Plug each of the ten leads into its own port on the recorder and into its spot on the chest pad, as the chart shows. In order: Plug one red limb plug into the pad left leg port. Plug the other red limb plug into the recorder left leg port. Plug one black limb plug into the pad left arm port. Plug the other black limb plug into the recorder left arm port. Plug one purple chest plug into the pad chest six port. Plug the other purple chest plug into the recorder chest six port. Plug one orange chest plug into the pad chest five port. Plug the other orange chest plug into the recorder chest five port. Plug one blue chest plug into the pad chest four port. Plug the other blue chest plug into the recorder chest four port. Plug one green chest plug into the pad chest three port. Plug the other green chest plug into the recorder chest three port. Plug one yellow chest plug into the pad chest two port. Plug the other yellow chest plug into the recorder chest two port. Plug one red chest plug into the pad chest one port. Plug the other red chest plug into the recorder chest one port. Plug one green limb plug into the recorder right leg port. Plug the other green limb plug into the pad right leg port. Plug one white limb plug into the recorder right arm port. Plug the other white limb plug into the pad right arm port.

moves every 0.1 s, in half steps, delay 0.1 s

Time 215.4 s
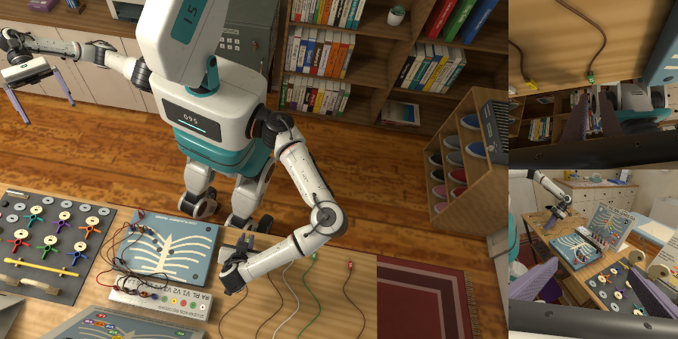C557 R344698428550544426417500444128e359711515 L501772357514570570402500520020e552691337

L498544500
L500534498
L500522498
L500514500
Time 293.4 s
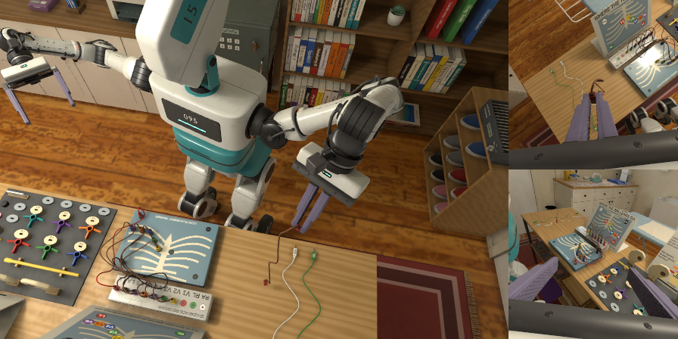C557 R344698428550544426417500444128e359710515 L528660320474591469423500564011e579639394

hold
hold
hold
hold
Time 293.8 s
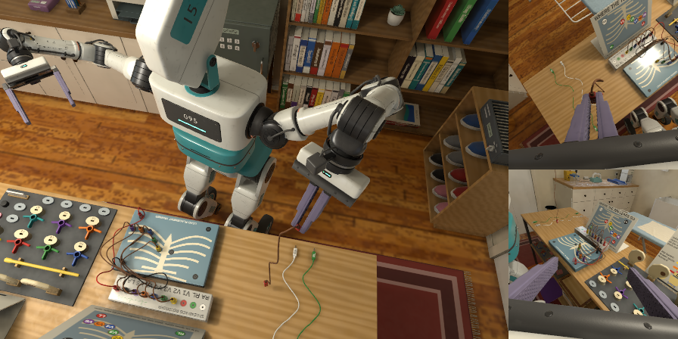C557 R344698428550544426417500444128e359710515 L528660320474591469423500564011e579639394

hold
hold
hold
hold
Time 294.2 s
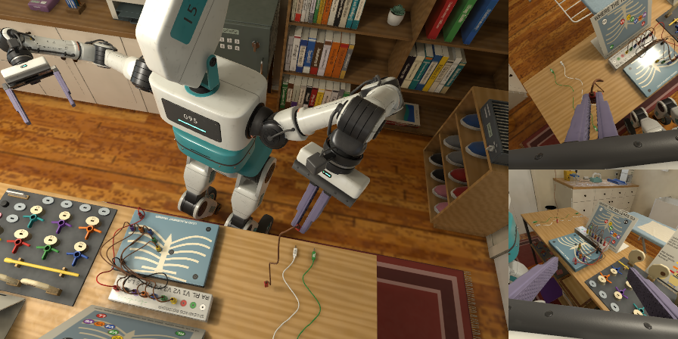C557 R344698428550544426417500444128e359710515 L528660320474591469423500564011e579639394

hold
hold
hold
hold
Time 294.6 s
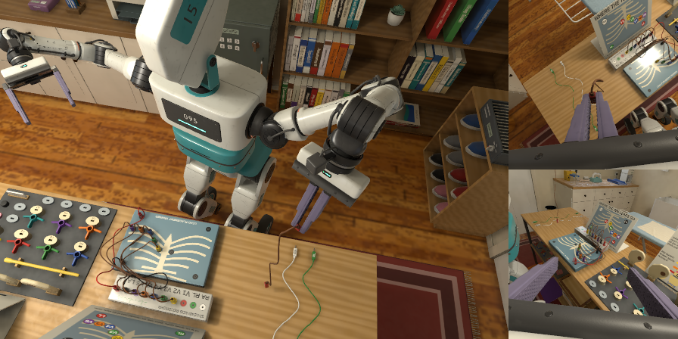C557 R344698428550544426417500444128e359710515 L528660320474591469423500564011e579639394

hold
hold
L500510498498502502500
L500526496498506502500
L501548492498510504500
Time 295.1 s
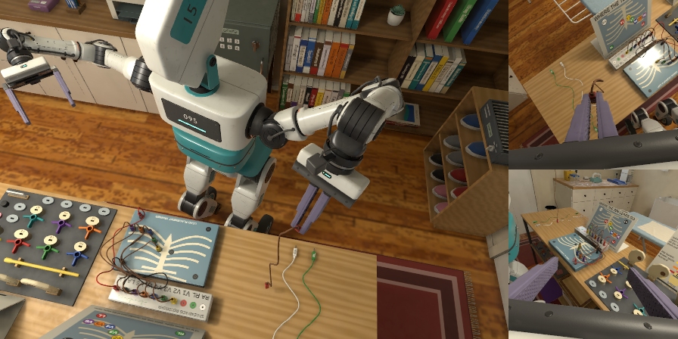C557 R344698428550544426417500444128e359710515 L527662320473591468424500565011e580640394

L499568488496514506500
L499586486493516508500
L499596486493520508500
L499598484493520508500e537598485
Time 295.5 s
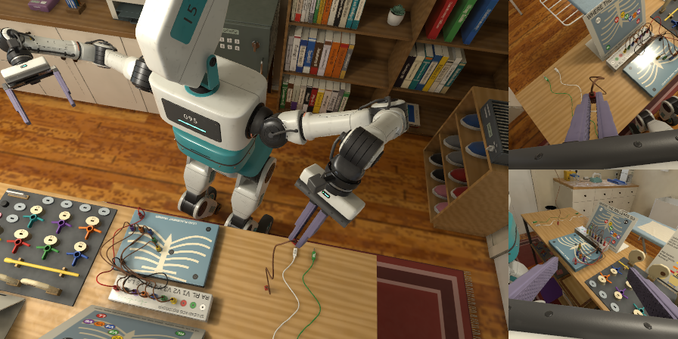C557 R344698428550544426417500444128e359710515 L527678317465588468432499573011e588654392

L493598485493520508500e526574502
L480588495493522508500
L466578503493520508500
L445562512493520508500
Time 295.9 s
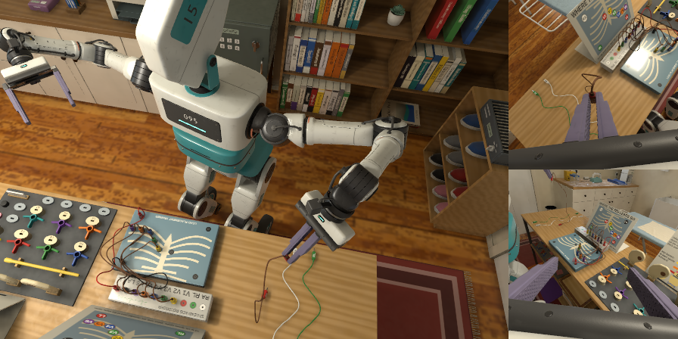C557 R344698428550544426417500444128e359710515 L524698315455584470445500583011e594671391

L426548521495520510500
L414540528495520510500
L405534531495520510500
L403532531497520512500
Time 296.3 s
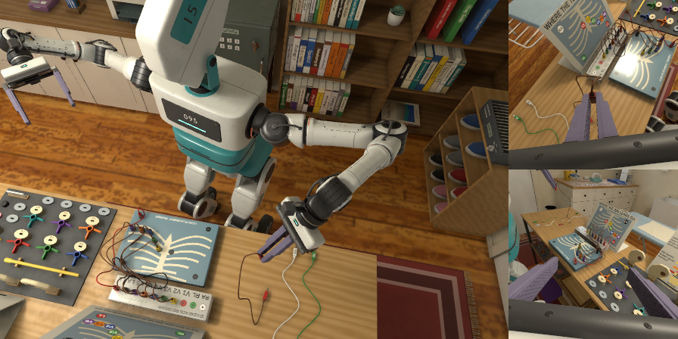C557 R344698428550544426417500444128e359711515 L507709320445580474458501591011e595674391

L405532531497520512500
L405534531497522512500
L403534531497520512500
L407536531497518510500
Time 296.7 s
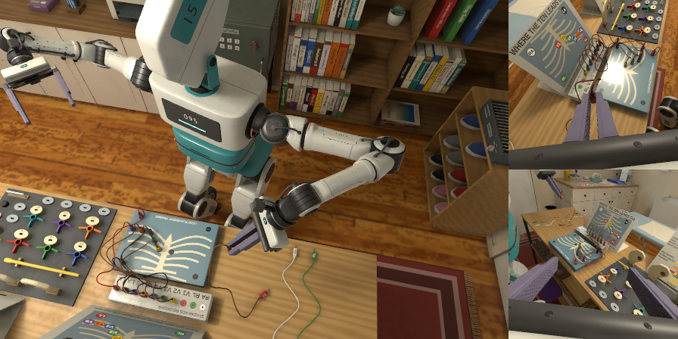C557 R344698428550544426417500444128e359711515 L486716327435574482473500596011e593679380

L411540531497514508500
L416548530498508506500
L420556528500506504500
L424560526
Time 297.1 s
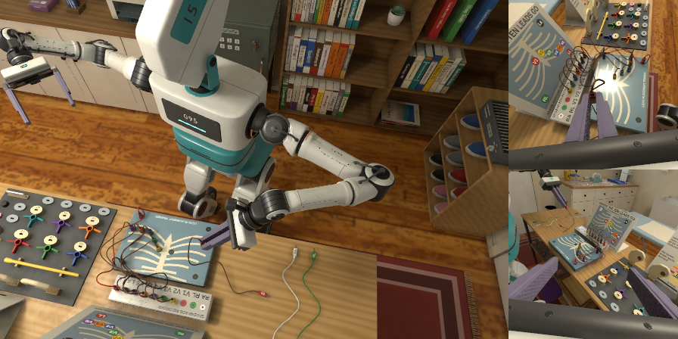C557 R344698428550544426417500444128e359711515 L467726334430570487482500598011e586690366

L426562527e444564446
L426562527e439564451
L428564525e433566459
L434568523e434566469
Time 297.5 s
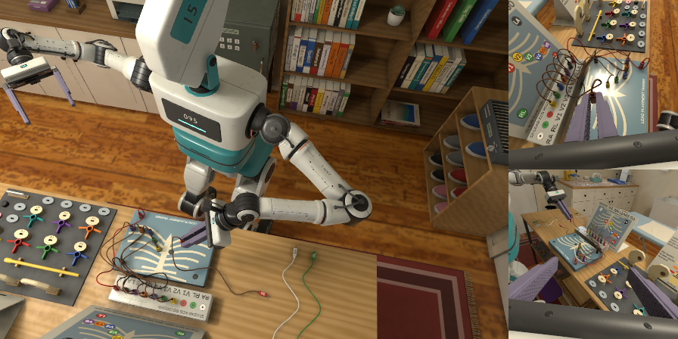C557 R344698428550544426417500444128e359710515 L450740339430570489483499599011e573705353

L438568523
L450568518
L463564513
L479554508
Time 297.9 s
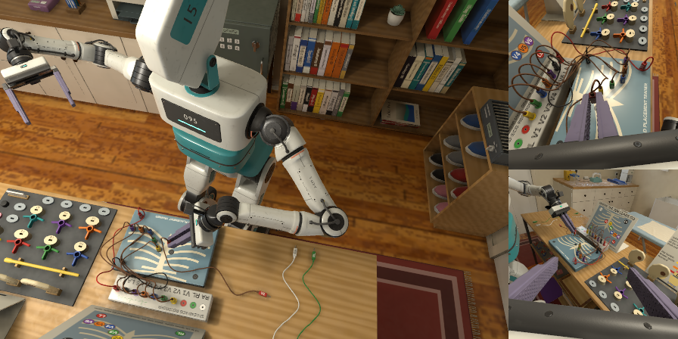C557 R344698428550544426417500444128e359711515 L438755344430570488483499599011e560719349

L490542503
L496528502
L500518500
hold
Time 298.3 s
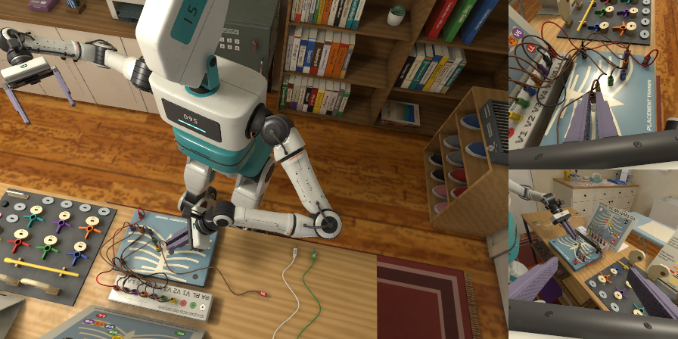C557 R344698428550544426417500444128e359711515 L435763345430570488483500599011e557725350

hold
hold
L502504498
L504510498498500502500
L506516496
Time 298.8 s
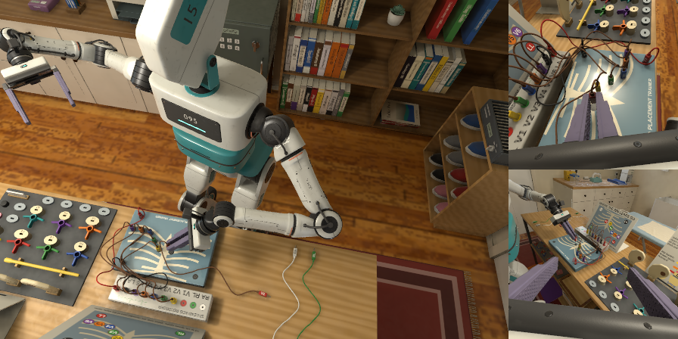C557 R344698428550544426417500444128e359711515 L435764345430570488483500599011e558725350

L504516496500500502500
L500516498500500502500
L498514500
L496512500
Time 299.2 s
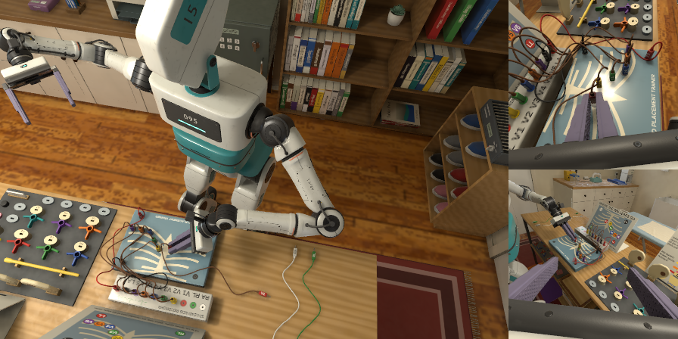C557 R344698428550544426417500444128e359711515 L436768344429569488483500599011e559726352

L496512498
L496516500
L500518500
L500524500
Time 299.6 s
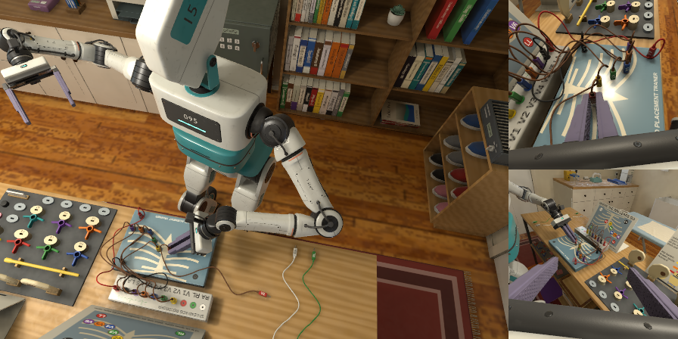C557 R344698428550544426417500444128e359711515 L435770344428568487483501599011e559727353

L500526500
L500526500
L500526500
L502520500
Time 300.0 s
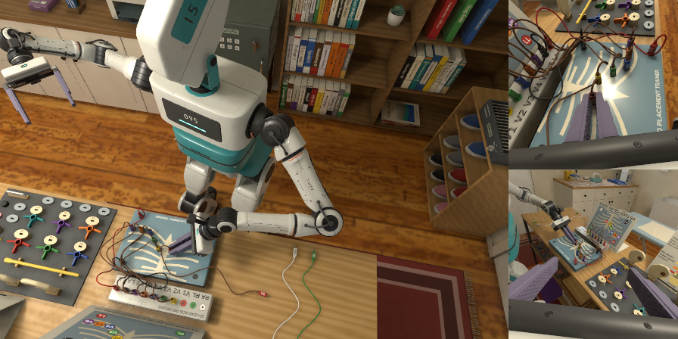C557 R344698428550544426417500444128e359711515 L435773344427568487483501599011e559728354

hold
hold
L500508500
L502498500
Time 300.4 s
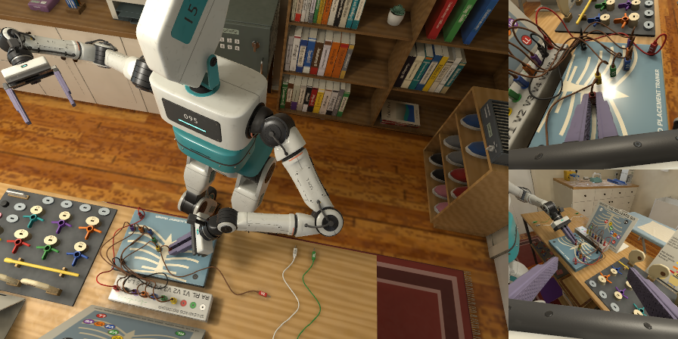C557 R344698428550544426417500444128e359711515 L435773344427567487483501599011e560728354

L502496500
hold
hold
hold
L502498500e500492496
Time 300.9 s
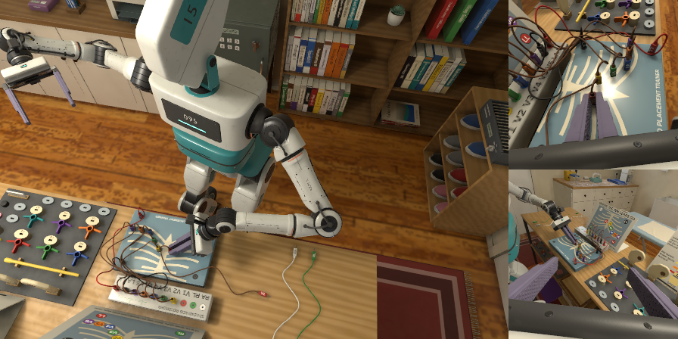C557 R344698428550544426417500444128e359711515 L435773344428569487483500599011e559728353

L502502500500500500510
L502502500500500500509
hold
hold
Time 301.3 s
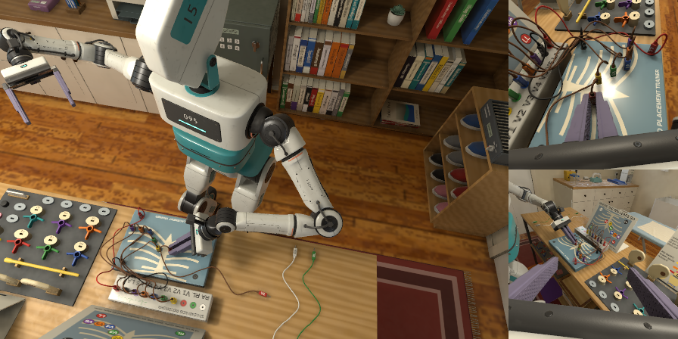C557 R344698428550544426417500444128e359711515 L435773344428568487483500599011e559728353

hold
hold
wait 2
L504496500
L510490503
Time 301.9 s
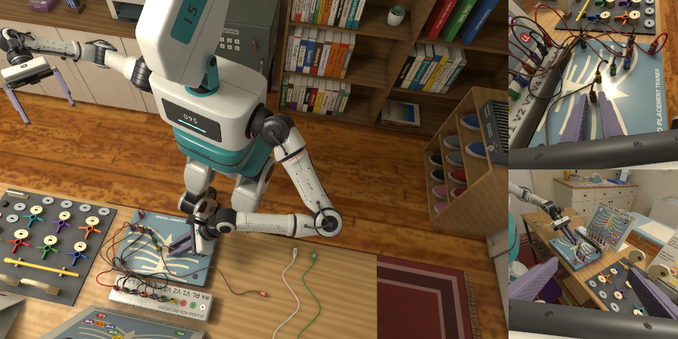C557 R344698428550544426417500444128e359711515 L436773344428569487483500599020e559728353

L518480503
L526474504
L532466506
L534456507
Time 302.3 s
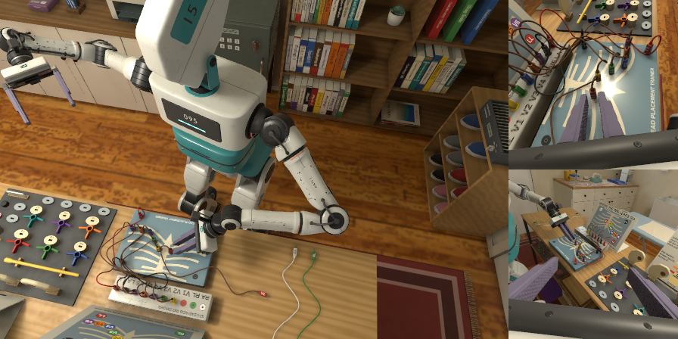C557 R344698428550544426417500444128e359711515 L440768345428569487483500599020e563724354

L532444506
L528432504
L524418502
L522412500500502496500
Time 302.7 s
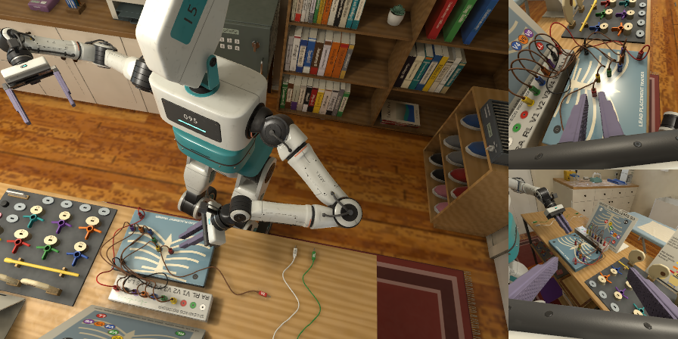C557 R344698428550544426417500444128e359711515 L447754346428569487483501599020e570715354

L529428494503506490500
L541452485503508484500
L552478476502512478500
L563498469502516472500
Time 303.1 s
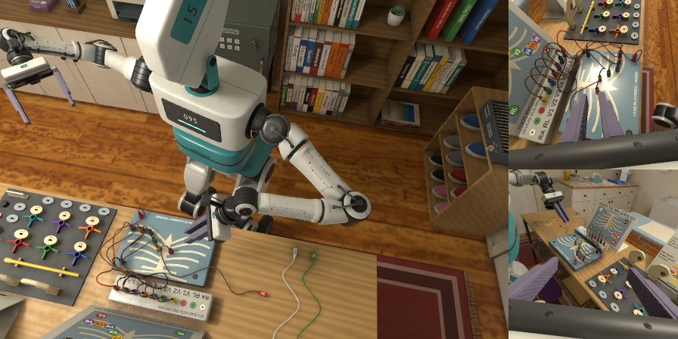C557 R344698428550544426417500444128e359711515 L455741344434575491487501599020e573706353

L567510465502518468500
L569512463502518468500
L571512463500518468500
L571514463499516466500
